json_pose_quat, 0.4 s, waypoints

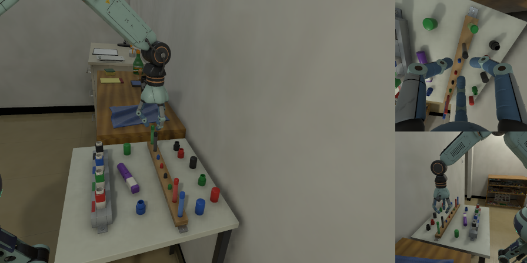R 531 135 145, 1 0 -100, 97 -24 1, 36, tips 0 -26 146, 23 13 146, -23 13 146. Base. Camera 375 -611 519, 36 81 -46, 93 -35 11
{"arm": {"position": [0.531, 0.135, 0.145], "rotation": [0.003, 0.787, 0.617, 0.001], "gripper": 0.036, "thumb": [0.000, -0.026, 0.146], "index": [0.023, 0.013, 0.146], "middle": [-0.023, 0.013, 0.146]}, "base": [0.000, 0.000, 0.000]}

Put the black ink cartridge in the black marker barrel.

{"arm": {"position": [0.539, 0.146, 0.130], "rotation": [0.003, 0.790, 0.613, 0.005], "gripper": 0.037}}
